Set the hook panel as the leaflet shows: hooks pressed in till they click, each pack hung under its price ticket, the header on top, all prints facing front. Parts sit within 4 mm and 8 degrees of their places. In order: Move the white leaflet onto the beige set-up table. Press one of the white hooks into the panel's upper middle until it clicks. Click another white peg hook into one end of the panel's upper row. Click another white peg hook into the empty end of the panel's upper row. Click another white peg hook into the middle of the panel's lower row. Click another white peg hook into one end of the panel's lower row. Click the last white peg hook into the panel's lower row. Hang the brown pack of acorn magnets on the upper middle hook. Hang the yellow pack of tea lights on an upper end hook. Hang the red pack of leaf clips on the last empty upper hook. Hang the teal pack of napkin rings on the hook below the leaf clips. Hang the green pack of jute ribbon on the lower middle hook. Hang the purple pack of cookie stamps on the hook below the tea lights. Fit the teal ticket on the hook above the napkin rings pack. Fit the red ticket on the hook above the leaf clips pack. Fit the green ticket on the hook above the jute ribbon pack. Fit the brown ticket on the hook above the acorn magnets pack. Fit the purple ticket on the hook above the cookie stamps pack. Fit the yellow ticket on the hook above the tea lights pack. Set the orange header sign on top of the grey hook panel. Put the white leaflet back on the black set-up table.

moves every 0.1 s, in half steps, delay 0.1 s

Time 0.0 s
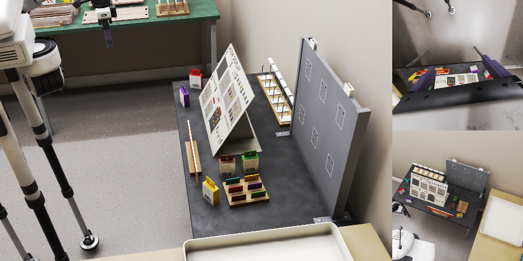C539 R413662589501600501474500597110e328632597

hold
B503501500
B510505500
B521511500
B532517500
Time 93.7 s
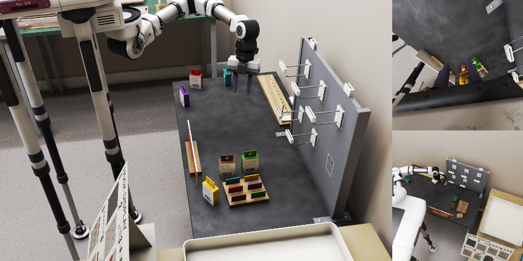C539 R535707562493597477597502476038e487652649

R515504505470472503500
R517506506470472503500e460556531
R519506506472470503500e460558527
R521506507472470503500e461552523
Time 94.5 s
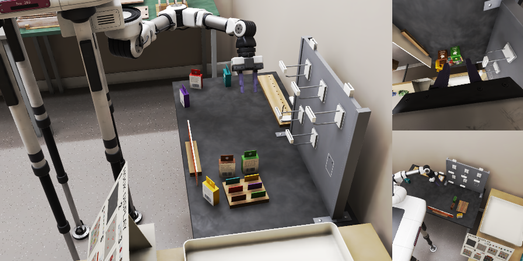C539 R543709565507580440599503516038e471673659

R528510511472470501500
R530510512472470501500
R530510512472470501500
R529510514472470501500
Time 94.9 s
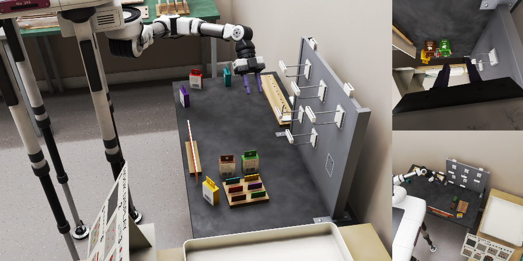C539 R549711568520567428593510535038e463684660

R531510515475470500500
R531510515475470500500
R531510515472470501500
R530508516472470501500
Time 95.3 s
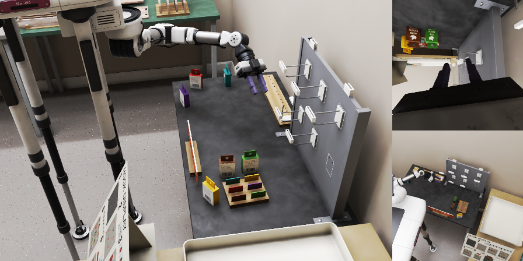C539 R555713571536553423584518551038e455694659

R530508516472470501500e465556484
R532510517472468501500
R532510517472468501500
R530508516475472500500
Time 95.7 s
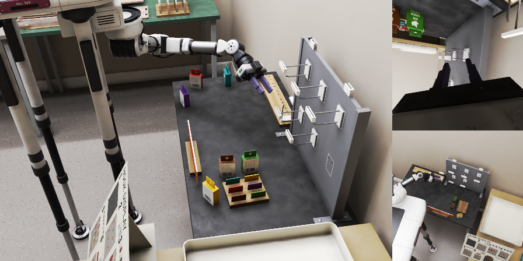C539 R561715574552538424571531563038e449704656

R527508515477474501500
R519506513483480501500
R512504508489488501500
R505502504496494501500
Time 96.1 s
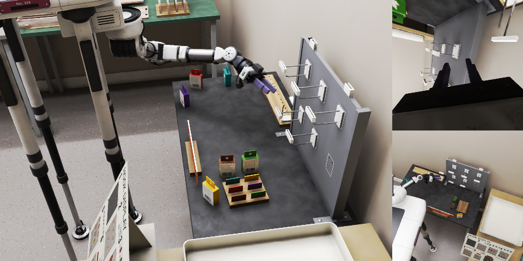C539 R565716577562529427562539568038e445710653

hold
hold
B499500500
B491500500
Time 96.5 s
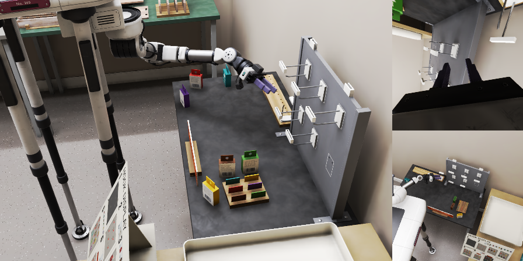C539 R566716577563528428561540569038e445710653

B479500500
B471500500
B475500500
hold
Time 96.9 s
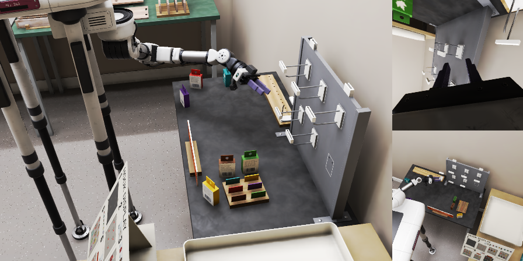C539 R556716575563528428561539569038e436710651

R504506501500500500500
hold
hold
hold
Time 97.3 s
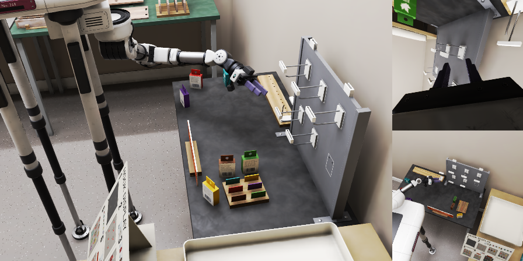C539 R556716575563528428561539569038e436710651

hold
hold
R504500501503504499500
R509502505506508500500
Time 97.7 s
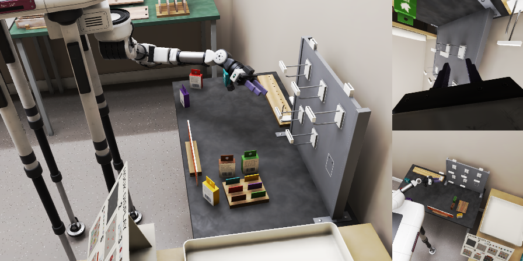C539 R556716575563528427562539568038e436710650

R520506509515514501500
R527510513521518501500
R532510517525524500500
R535512520528526499500
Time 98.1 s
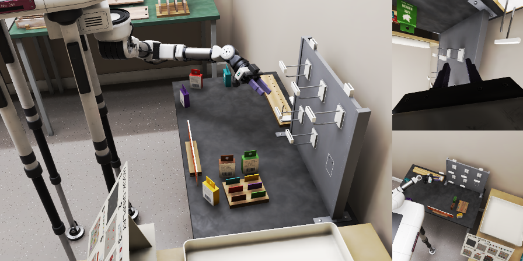C539 R561718577553538425570530565038e445705651

R539512521528528499500
R539512521528528499500
R539512521530528499500
R537510521530528499500
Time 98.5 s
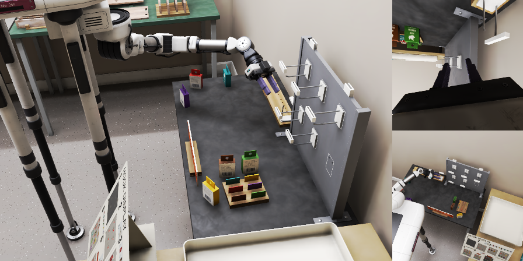C539 R569720582539553424582518554038e460696650

R537510523530526499500
R539510523528526499500
R540512526528526499500
R539512523530528499500
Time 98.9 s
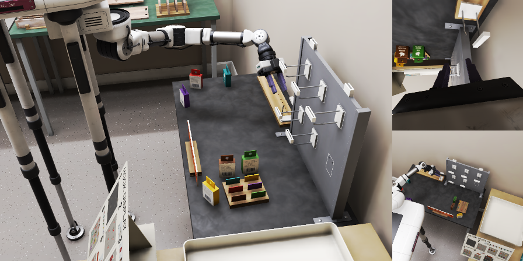C539 R577722586525567430591508540038e474686646

R538510525530528499500
R539510523530528499500
R538510525527526501500
R537512523527524501500
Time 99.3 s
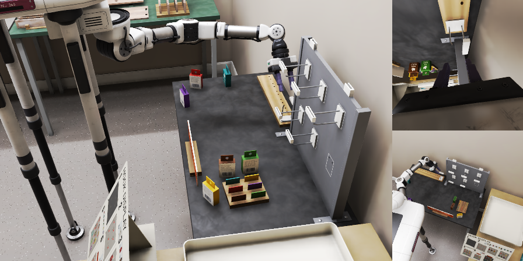C539 R584724591512580441597502522038e488677636

R530522512522518499500
R522530497515514499500
R514534490509508499500
R508530488
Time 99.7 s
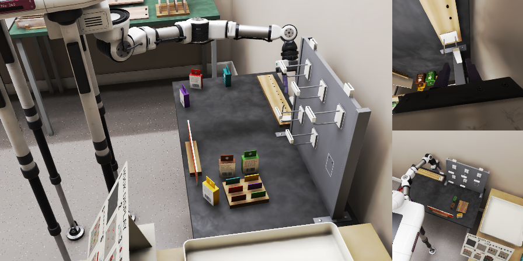C539 R589729591506586449599500512038e496674627

R503520492
hold
hold
hold
hold
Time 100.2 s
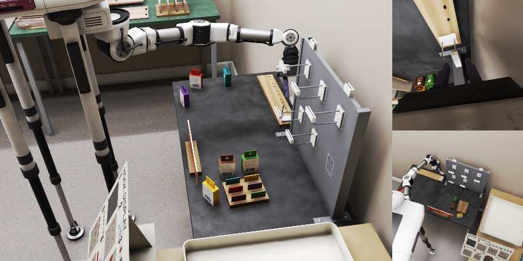C539 R590732590506586450599499512038e496675626

R499506497
R498516493
R500526487
R502532482
R502530482
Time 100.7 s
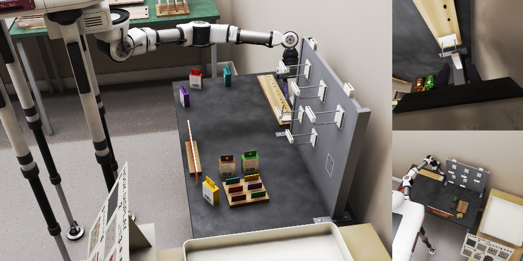C539 R590735589506586450599499512038e496678625

R500522487
R500510494
R501504498
hold
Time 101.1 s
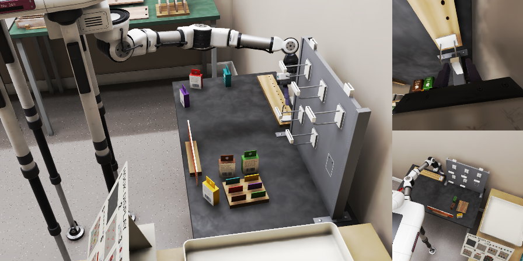C539 R590739586506586450599499512038e497679624

R500500500500500500462
R500500500
hold
hold
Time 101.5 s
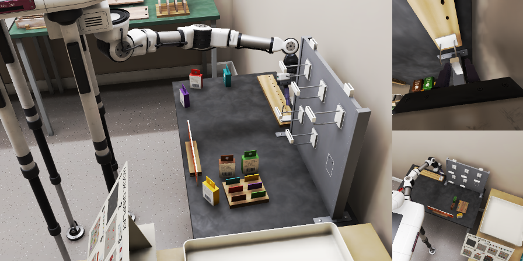C539 R590739586506586450599499512019e497679624

hold
hold
R500498500
R500488500
R499476502
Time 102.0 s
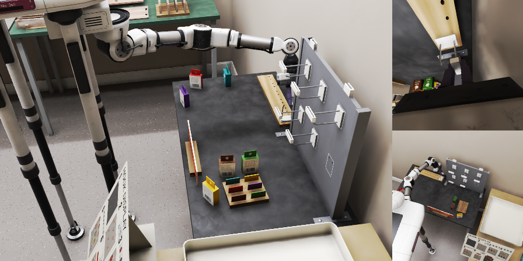C539 R590739586506586450599499512015e497679624

R495464503
R489458503498504499500
R465462505494512498500
R440468510491518495500
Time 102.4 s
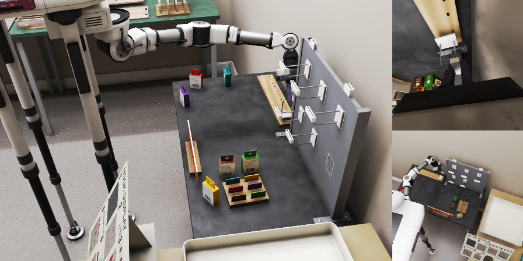C539 R588732587506586449600499510015e494676628

R413472515485526493500
R397470518484532492500
R387470522482536492500e420528568
R386468521482536492500e421526560
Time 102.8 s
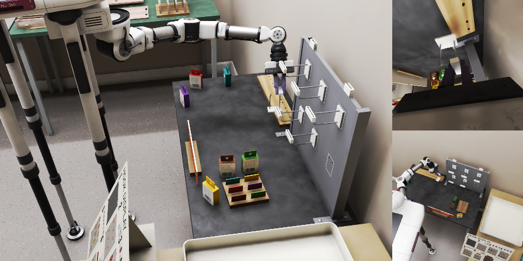C539 R571726590501581442599493492015e479679643

R386468521482536492500e424528551
R387468522484538492500e425524542
R386470521484538492500
R386470521484536492500
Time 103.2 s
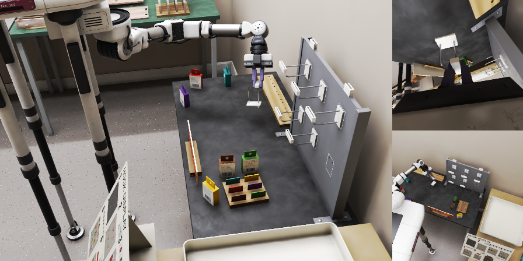C539 R548720594490575434594485469015e463684653

R385468523482536492500
R387468523481538494500
R387468523484538492500
R387470523484536492500e429492525
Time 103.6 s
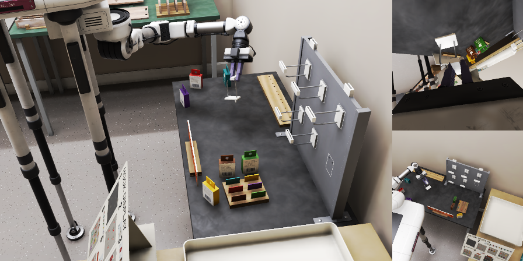C539 R525714599478568430582475449015e449688658

R386468525482536492500e425470530
R386468527482536492500e424444532
R386468525484536492500e425426530
R387466523482536492500e427416524
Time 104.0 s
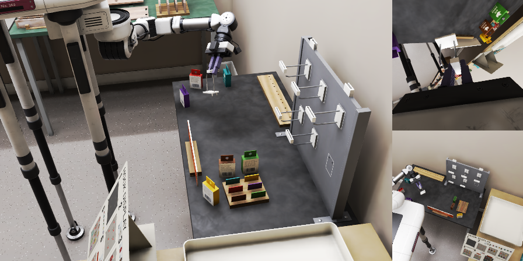C539 R502708603465562430566463434015e433678664

R392466521480536491500e429426516
R398464521480534491500e434430510
R404462516480534491500e444428504
R412460511477532492500
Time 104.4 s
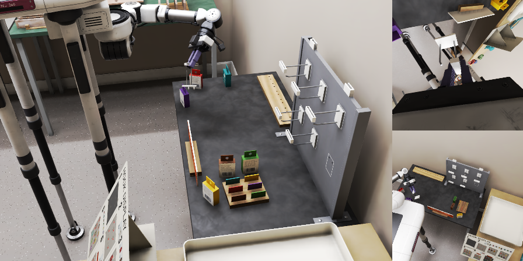C539 R480701607452556433546451426015e419663667

R421456503473530491500e459432497
R433454499471530492500e468426496
R446450491471526492500e478444495
R464450482466522493500
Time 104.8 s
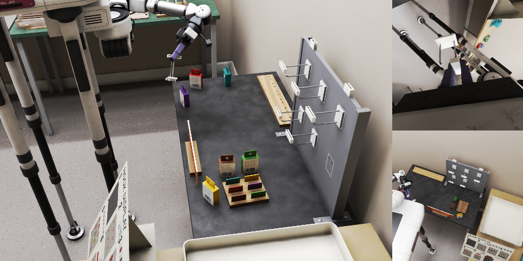C539 R465693607441548435527436428015e412652666

R489440469464518494500
R509440459463514496500
R532442449465508499500
R547448448468502500500
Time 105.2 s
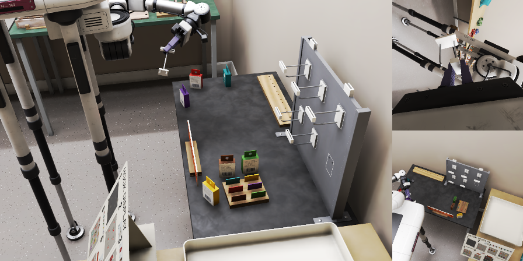C539 R463681601435535432516419443015e417656666

R544464458476498503500
R530478472485498501500
R515490486
hold
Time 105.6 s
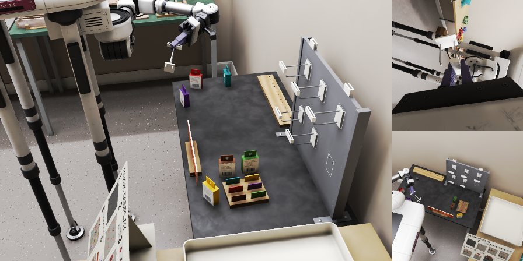C539 R471674593435524428516412456015e425659667

hold
hold
R509494492496498501500
R523488482491498501500
R543478466485496501500
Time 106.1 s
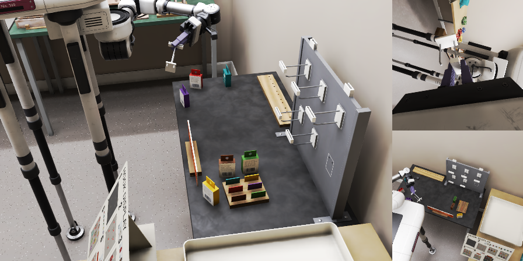C539 R472673592436522427517411458015e427660667

R561472449480492502500e561510495
R575470434476488503500
R582474424477484501500
R585482416477478499500
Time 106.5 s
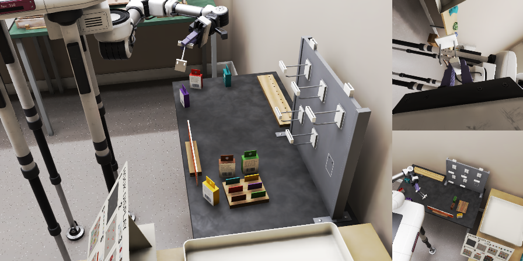C539 R485668581439511421519406472015e441663665

R584490412479474499500
R580498411482470498500e550532483
R579506408486466497500
R577516408489464494500
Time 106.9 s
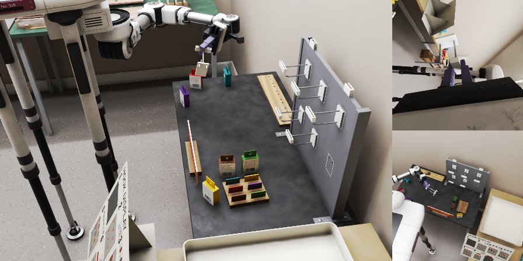C539 R502666564454500411522403489015e452670661

R573524406491462495500
R570530410494460494500
R565534412497458495500
R559538416500458494500
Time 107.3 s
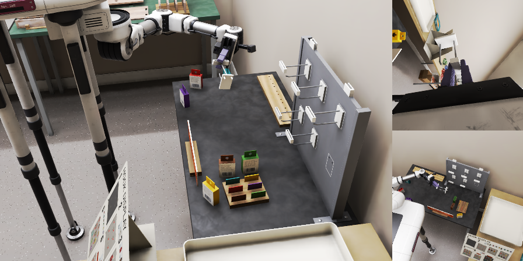C539 R517671545478496403519402500015e459678657

R557542418502458494500
R554546421502458494500
R551548424504458495500
R547548427504460495500
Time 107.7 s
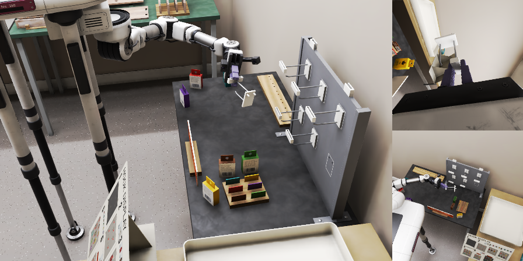C539 R528679529506497400516401504015e464684653

R547548429506460496500
R545548429506460496500
R544550430506458496500
R544548430506458496500
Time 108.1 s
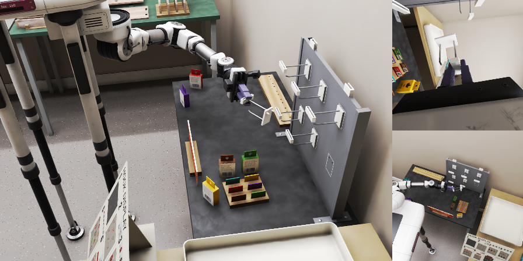C539 R538688514532499405512401505015e473688646

R546548431504460495500
R546548431506460496500
R544550432506460496500
R543548434506458494500
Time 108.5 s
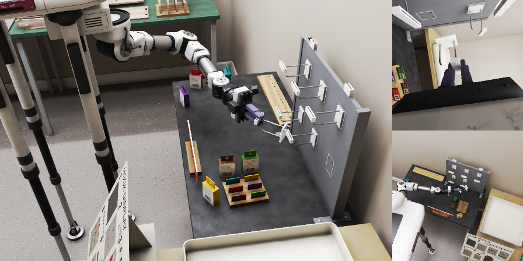C539 R548698501557501418508400504015e485695632

R543548434504458493500
R544546432504460495500
R543546434504460495500
R542544436506460496500
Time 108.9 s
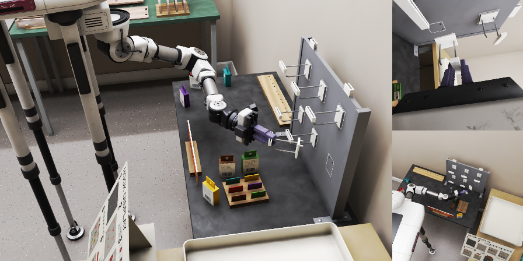C539 R557708487577501437503400503015e492707609

R541544440506462496500
R546536452504468495500
R549528466501476496500
R546514484501486498500
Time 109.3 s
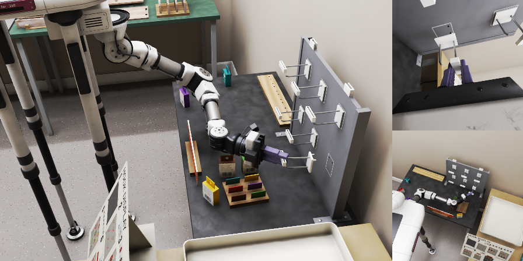C539 R566716476590500457500400501015e494714588

R535504495
R522500503
Re505490497
hold
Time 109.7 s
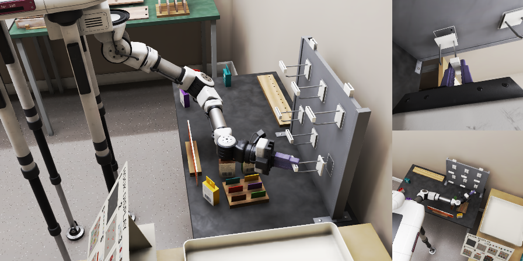C539 R572717475592500461500400500015e495713586

hold
hold
hold
R509500499501498498500
R518502497501496498500
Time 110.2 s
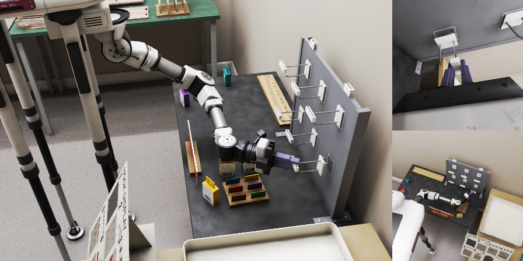C539 R572717475592500461500400500015e496712585

R520502498
R517502499
R516500503
R514500503
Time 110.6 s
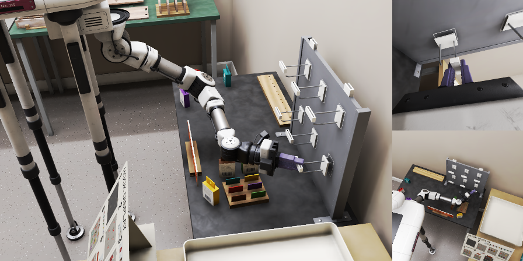C539 R576718475593499462499400500015e496712583

hold
hold
R500500500
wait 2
R504500499
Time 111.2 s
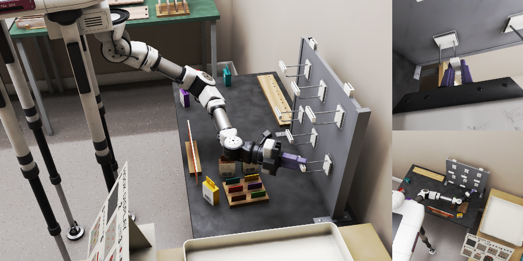C539 R577718475593499462499400500015e496711583

R510500501
R516498503
R518498502
R522498503
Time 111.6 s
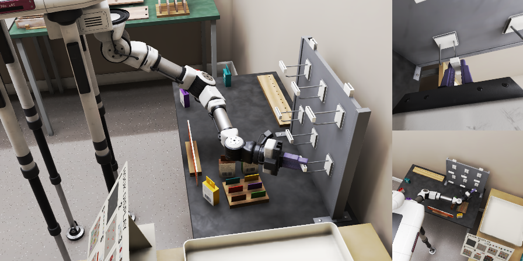C539 R578718475593499462499400500015e497711583

R527498503501500498500
R527500503
R525498502
R516498501
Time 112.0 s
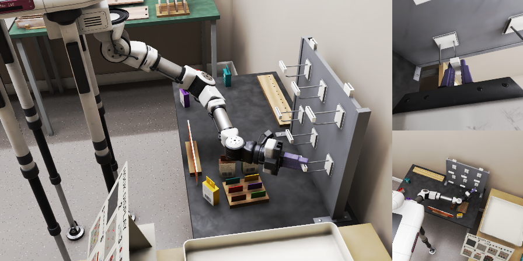C539 R578718475593499462499400500015e496711583

R508498501
R499498497
R491498497
R491498497
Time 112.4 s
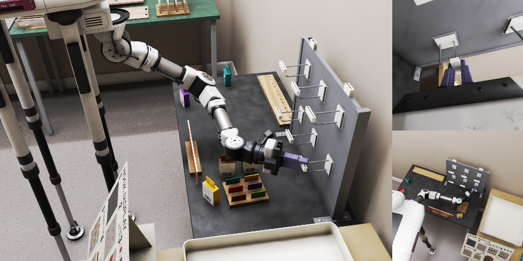C539 R578718475592499462499400500015e496712583

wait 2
R496498499
R500498500500500500523
R501498498
hold
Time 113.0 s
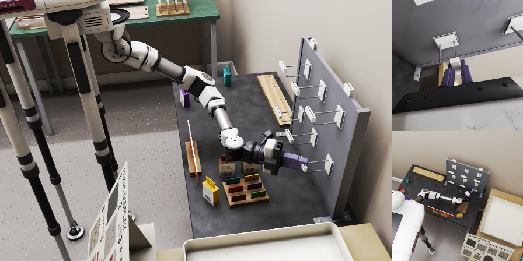C539 R578718475592499462499400500016e496712583

hold
hold
hold
R497500501
R488500504
